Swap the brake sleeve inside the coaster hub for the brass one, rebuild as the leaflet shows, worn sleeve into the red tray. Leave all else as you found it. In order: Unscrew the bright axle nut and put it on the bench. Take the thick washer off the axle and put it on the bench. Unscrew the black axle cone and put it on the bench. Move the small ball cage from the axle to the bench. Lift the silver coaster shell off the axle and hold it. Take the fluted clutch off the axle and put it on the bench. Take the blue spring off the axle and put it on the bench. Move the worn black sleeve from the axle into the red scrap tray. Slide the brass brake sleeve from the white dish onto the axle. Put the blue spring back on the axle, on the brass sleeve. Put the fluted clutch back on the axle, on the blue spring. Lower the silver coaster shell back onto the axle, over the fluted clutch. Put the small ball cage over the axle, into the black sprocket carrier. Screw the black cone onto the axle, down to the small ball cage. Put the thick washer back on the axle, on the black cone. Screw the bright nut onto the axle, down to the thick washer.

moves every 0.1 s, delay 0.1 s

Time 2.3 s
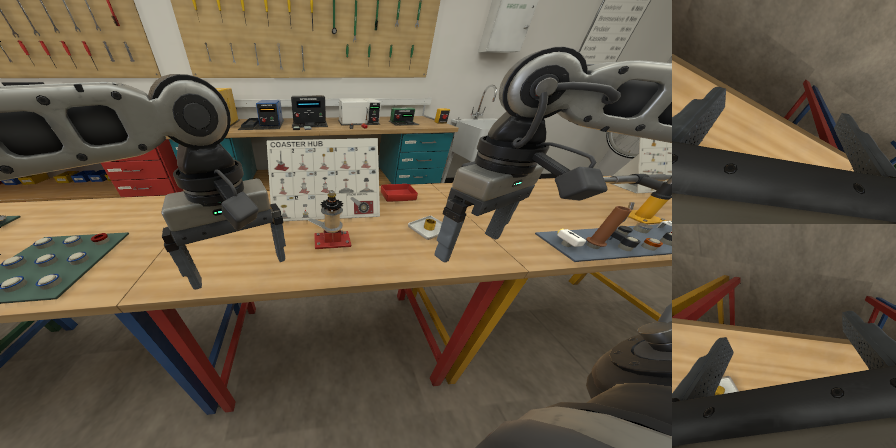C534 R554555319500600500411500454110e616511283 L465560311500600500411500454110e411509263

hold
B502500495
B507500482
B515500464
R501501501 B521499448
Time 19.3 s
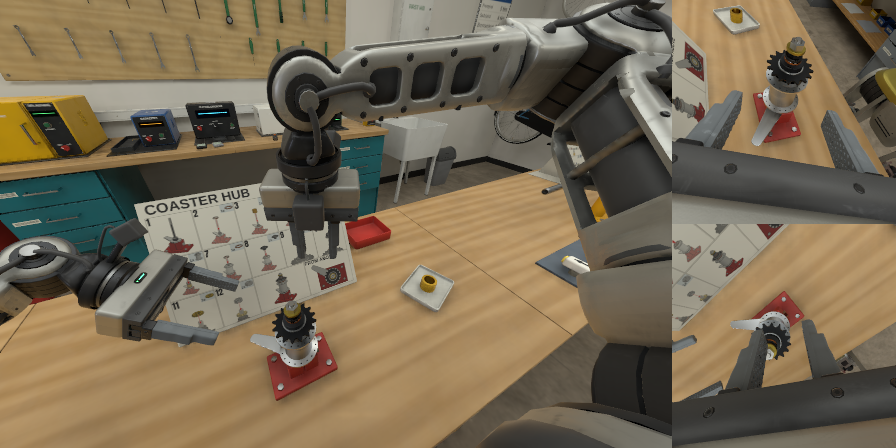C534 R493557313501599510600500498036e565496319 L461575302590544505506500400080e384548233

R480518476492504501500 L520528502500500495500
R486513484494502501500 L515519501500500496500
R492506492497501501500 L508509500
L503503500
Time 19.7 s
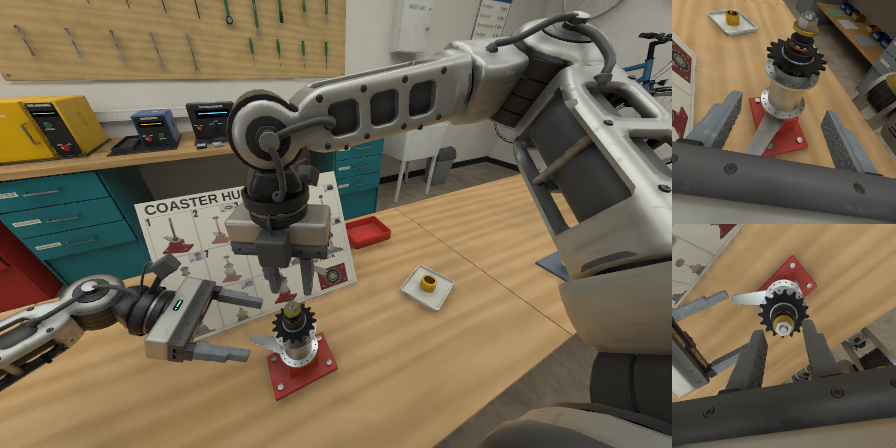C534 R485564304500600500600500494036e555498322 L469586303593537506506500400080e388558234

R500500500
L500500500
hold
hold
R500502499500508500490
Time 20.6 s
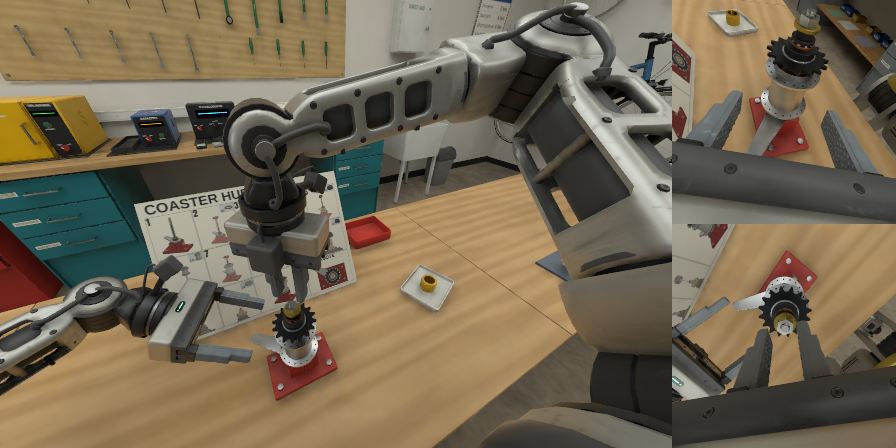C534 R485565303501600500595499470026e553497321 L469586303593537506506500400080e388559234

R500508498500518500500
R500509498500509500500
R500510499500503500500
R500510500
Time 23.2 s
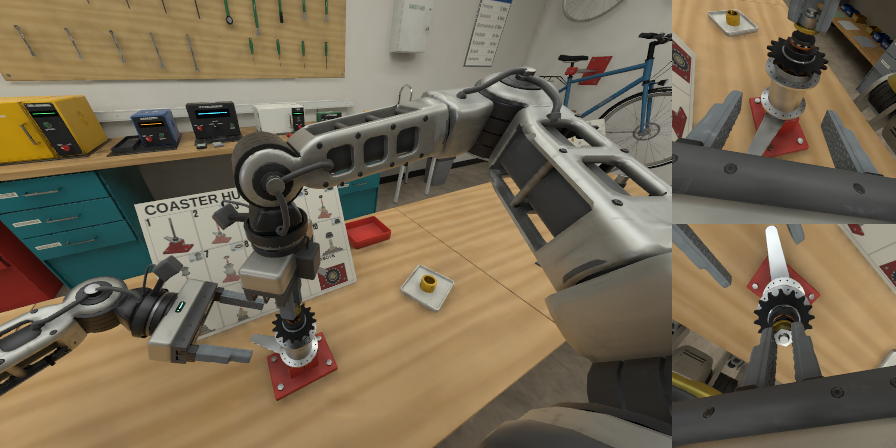C534 R485572302500600500498500600016e552510326 L469586303593537506506500400080e388559234

R501499500500440500500
R500499500500440500500e500507502
R500499500500440499500
R500499500500440499500
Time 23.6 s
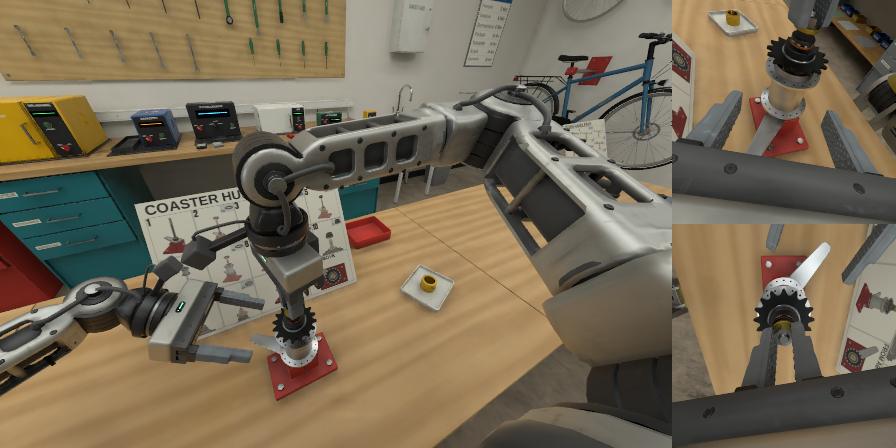C534 R485572302500600500429500571016e552513327 L469586303593537506506500400080e388559234

R501499500500440500500
R501499500500440500500e501505501
R501499500500441500500
R500499500500441500500
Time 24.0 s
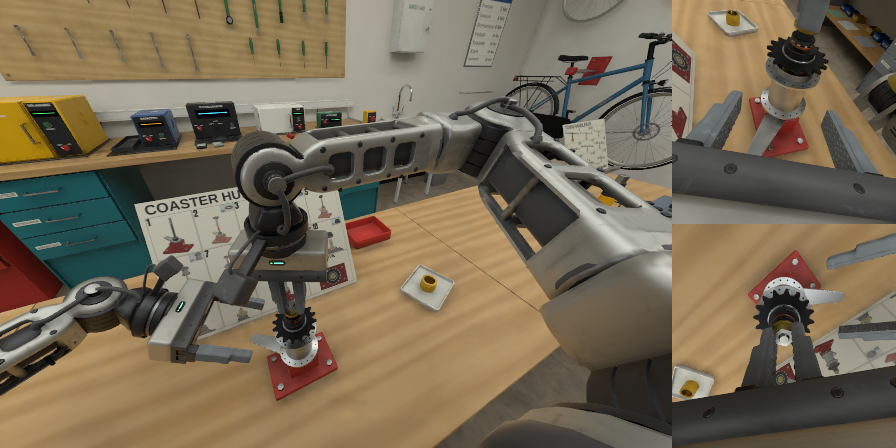C534 R485572302500600500400500491016e552516328 L469586303593537506506500400080e388559234

R500499500500440500500
R500499500500440500500e499505501
R500499500500440500500
R500499500500444500510
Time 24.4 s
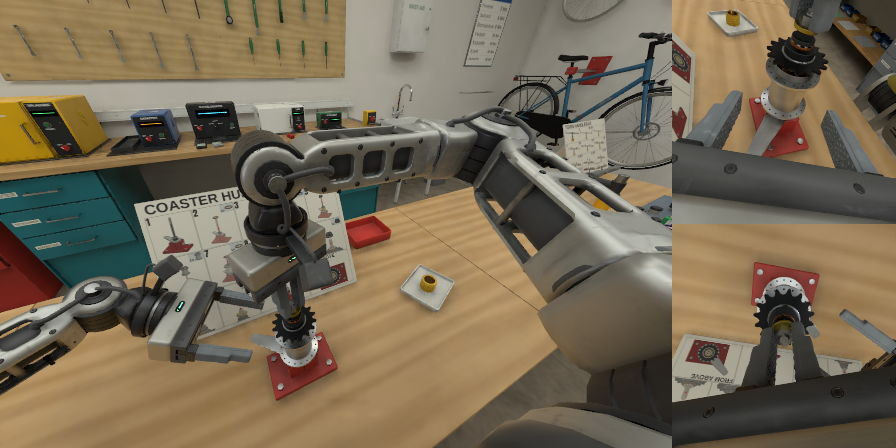C534 R485572302500600500452500412016e552520329 L469586303593537506506500400080e388559234

R500499500500464500508
hold
hold
R500500500500504500500
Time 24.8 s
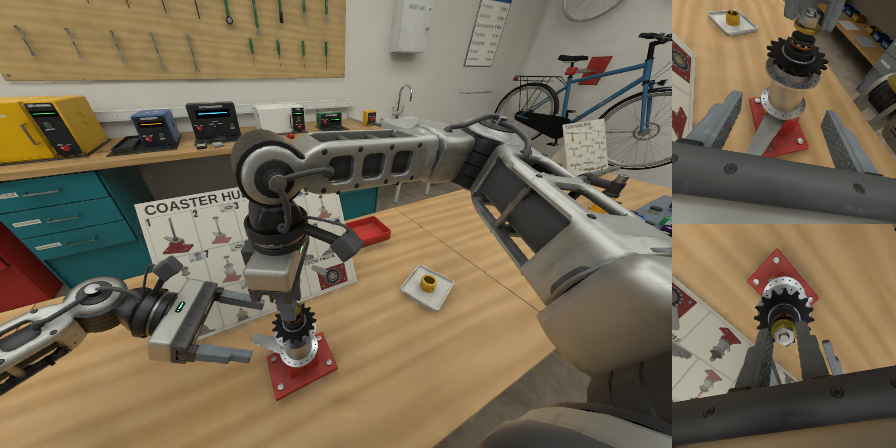C534 R485572302500600500493500400024e552521329 L469586303593537506506500400080e388559234

R501500500500524500500
R501500500500546500500e502493499
R500500500500558500500
R499500500500560500500
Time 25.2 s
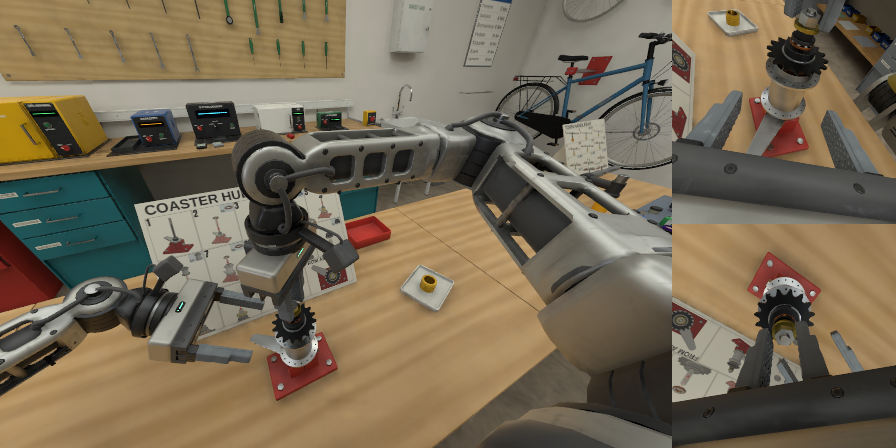C534 R485572302500600500451500413024e552519329 L469586303593537506506500400080e388559234

R500500500500560500500e500491498
R500500500500559500500
R500500500500559500500
R500500500500560500500
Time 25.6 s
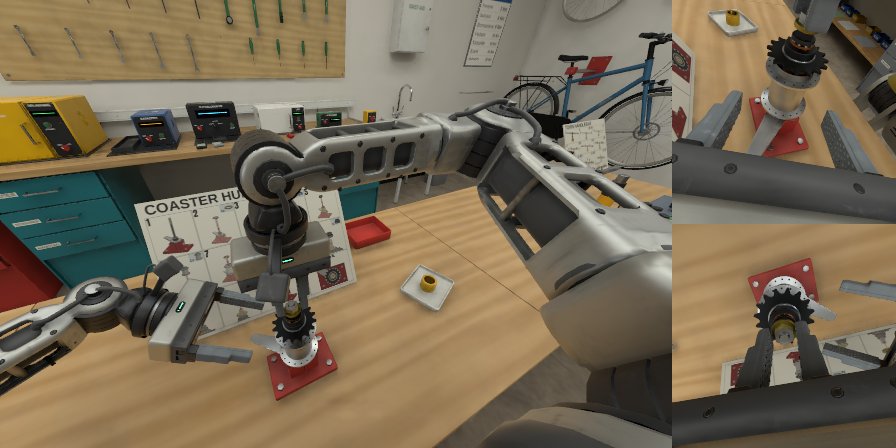C534 R485572302500600500404500471024e552517328 L469586303593537506506500400080e388559234

R500500500500560500500e501490498
R500500500500560501500
R500499500500560501500
R500500500500559500500
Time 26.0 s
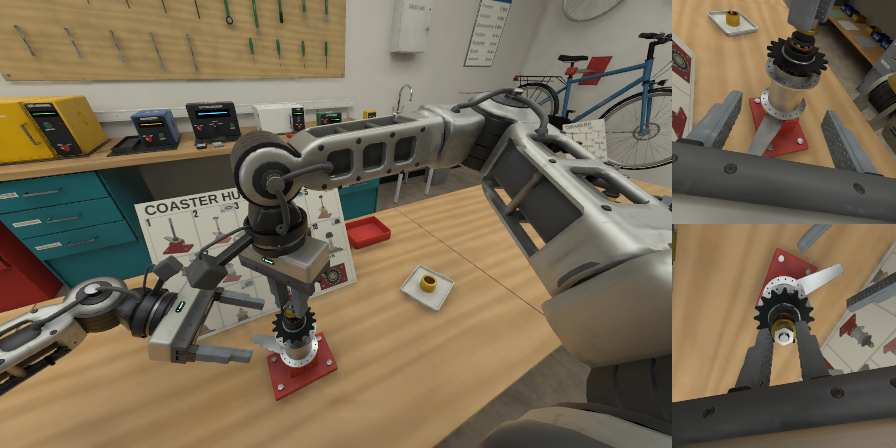C534 R485572302500600500423500564024e552513327 L469586303593537506506500400080e388559234

R500500500500559500500e500489497
R500500500500560500500
R500500500500560500500
R500500500500560500500
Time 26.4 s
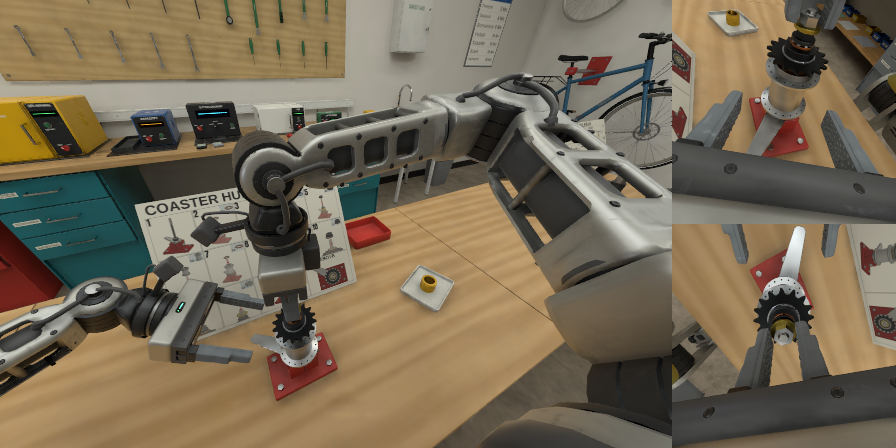C534 R485572302500600500489500599024e552510326 L469586303593537506506500400080e388559234

R500500500500559500500e500489496
R500500500500559500500
R500500500500560500500
R500500500500560500500e499487495
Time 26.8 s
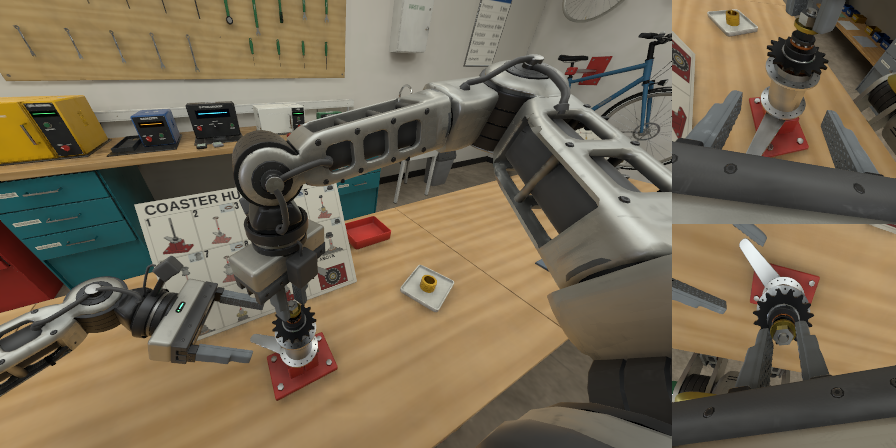C534 R485572302500600500576500565024e552505325 L469586303593537506506500400080e388559234

R500499500500559500500
R500499500500559500500
R500500500500560500500
R500500500500556500500
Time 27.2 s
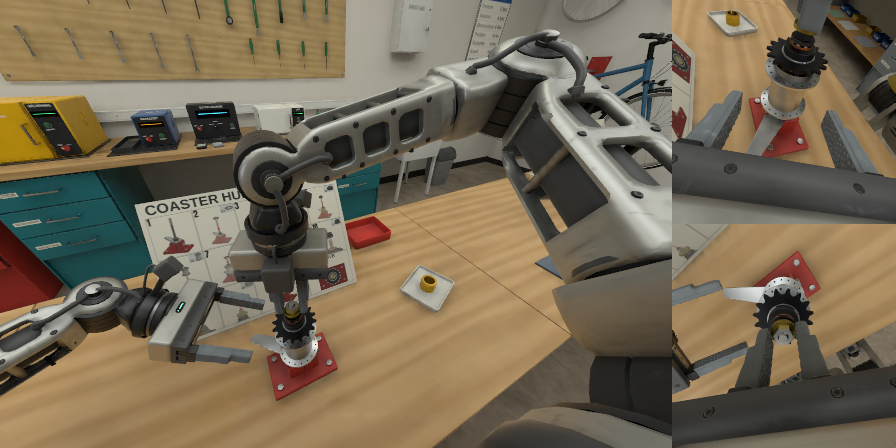C534 R485572302500600500599500484024e552500323 L469586303593537506506500400080e388559234

R500500500500536500500
hold
R500500500
hold
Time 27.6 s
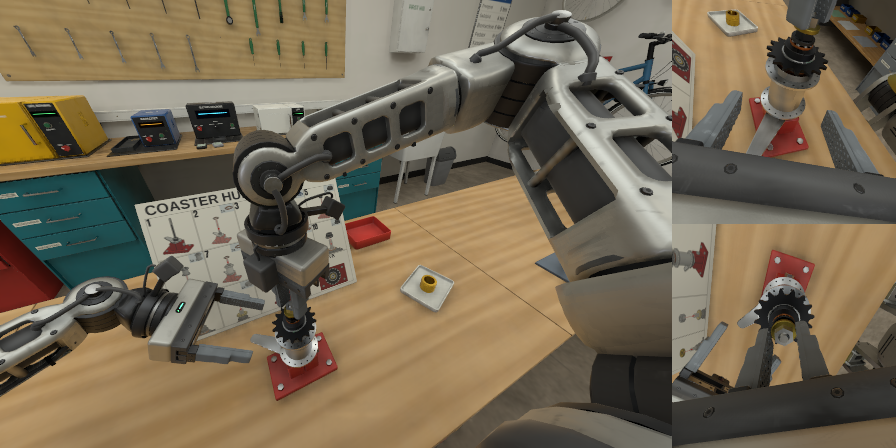C534 R485572302500600500583500444024e552498322 L469586303593537506506500400080e388559234

R500500500500500500485
hold
hold
hold
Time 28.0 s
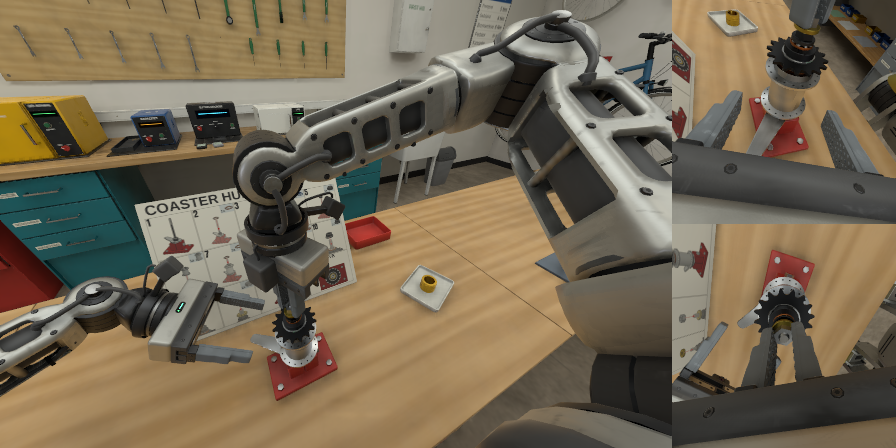C534 R485572302500600500583500444017e552498322 L469586303593537506506500400080e388559234

R500500500500496500500e499497498
R500500500500475500500
R500500500500454500500
R500500500500443500500
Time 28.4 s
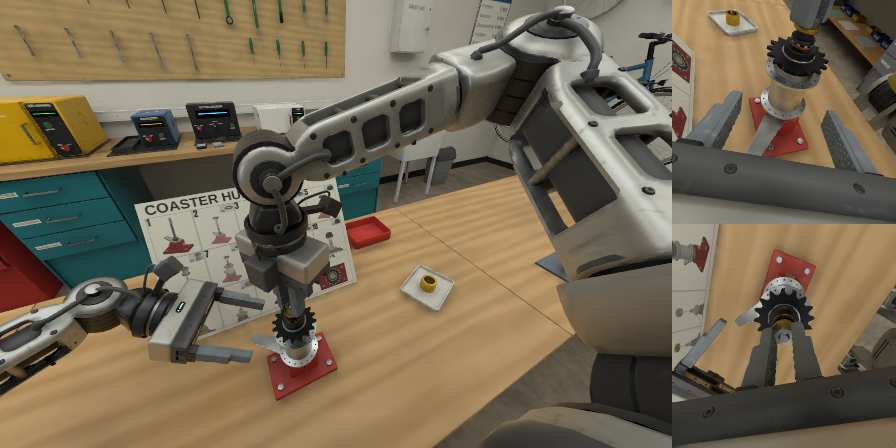C534 R485572302500600500590500456017e552498322 L469586303593537506506500400080e388559234

R500500500500441500500
R500500500500440500500
R500500500500440500500e500510504
R500500500500440500500
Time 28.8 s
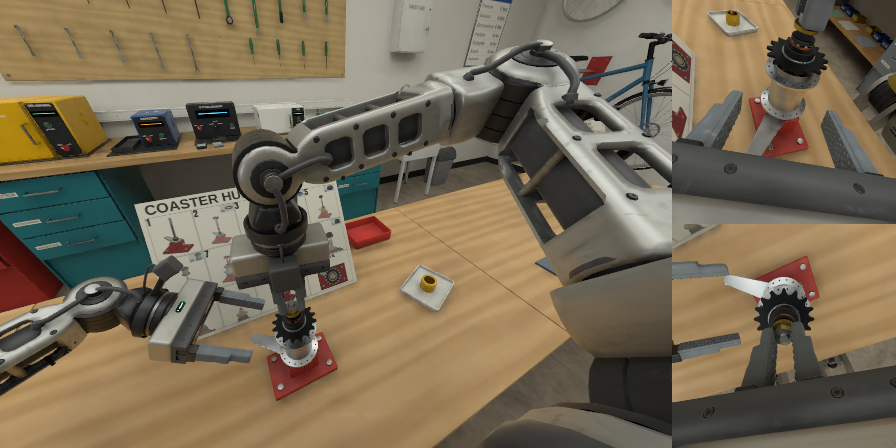C534 R485572302500600500587500549017e552505325 L469586303593537506506500400080e388559234

R501500500500441500500
R501500500500441500500e501508503
R501500500500440500500
R501500500500440500500
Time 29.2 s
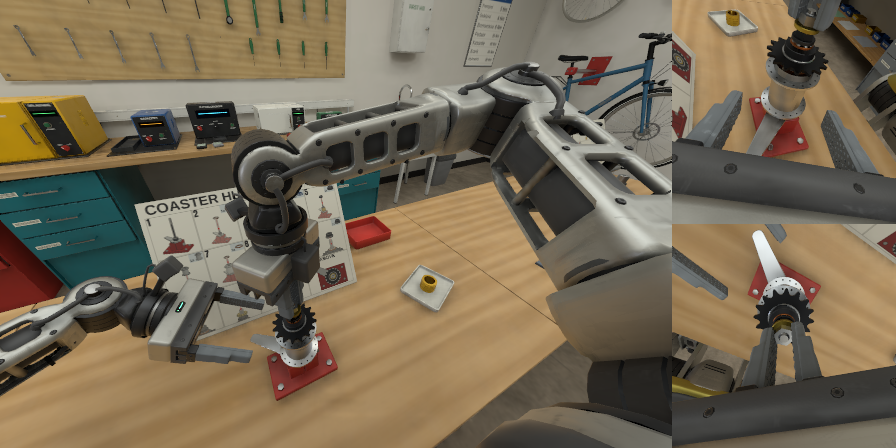C534 R485572302500600500519500598017e552509326 L469586303593537506506500400080e388559234

R501500500500440500500
R501500500500440500500e500508502
R501500500500440500500
R501500500500441500500
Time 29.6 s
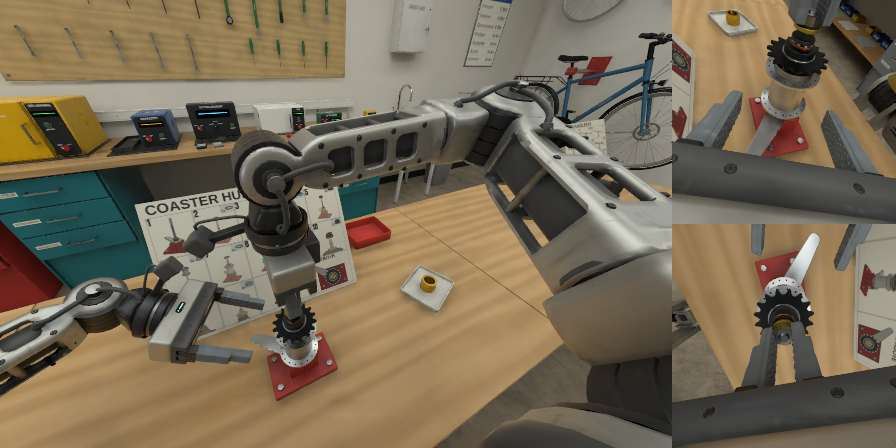C534 R485572302500600500437500577017e552513327 L469586303593537506506500400080e388559234

R501500500500441500500
R501500500500440500500e499506501
R501500501500440500500
R500500501500440500500
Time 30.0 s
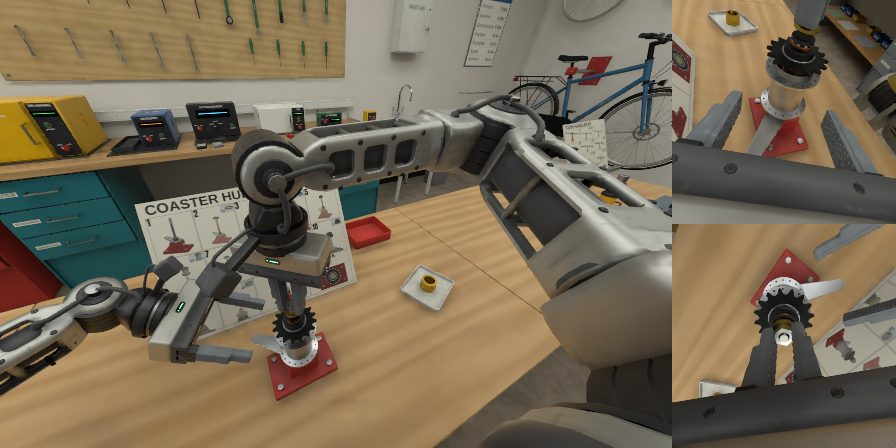C534 R485571302500600500401500512017e552516328 L469586303593537506506500400080e388559234

R500500501500441500500
R500500501501441500500e499505501
R500500500501440500500
R500500500500440500500
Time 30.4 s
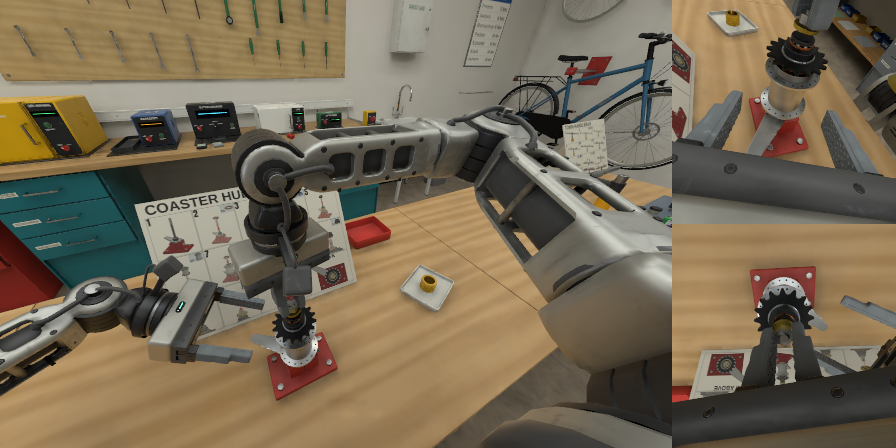C534 R485571302500600500426500432017e552519329 L469586303593537506506500400080e388559234

R500500500500444499510
R500500500500464500508
Re502498500
R500500500500498500500
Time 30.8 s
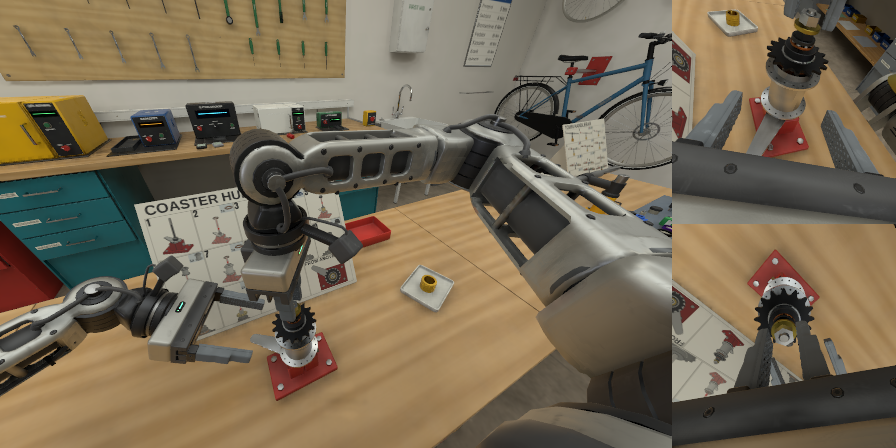C534 R485571302500600500493500400025e552521329 L469586303593537506506500400080e388559234

R500500500500504500500
R500500500500524500500
R500500500500547500500
R500500500500558500500
